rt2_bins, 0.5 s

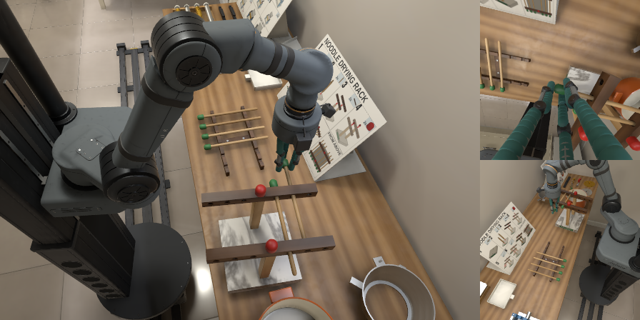R 534 -11 228, 0 -1 -100, 89 -45 1, 23. Base. Camera 358 -462 900, 7 57 -82, 100 -8 3

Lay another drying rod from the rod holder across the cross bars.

0 129 121 128 128 128 128 255 128 128 128
